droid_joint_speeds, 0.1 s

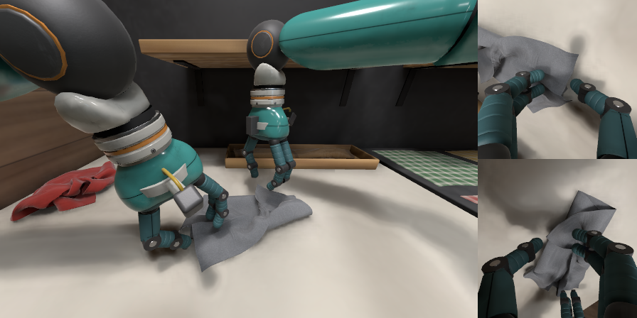R joints 84 32 -69 79 81 -90 -157, 499 -55 63, -4 -3 -100, -77 -64 5, 40, tips 0 -29 145, 12 28 146, -12 28 147. L joints 68 49 -67 124 62 -78 36, 378 62 45, 18 -23 -96, -60 74 -29, 35, tips 0 27 145, 12 -25 147, -12 -25 147. Torso joints 479. Base. Head 0 25. Camera 200 0 245, 91 0 -42, 0 -100 0

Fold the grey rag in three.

[-0.04, -0.05, -0.03, -0.09, -0.04, 0.05, -0.05, 0.68, 0.000, 0.000, 0.000, 0.000, 0.000, 0.000, 0.000, 0.000, 0.000, -0.20, 0.22, -0.01, 0.11, -0.10, 0.48, -0.63, 0.72, 0.000, 0.000, 0.000, 0.000, 0.000, 0.000, 0.000, 0.000, 0.000, 0.000, 0.000, 0.000, 0.00, 0.00, 0.00]
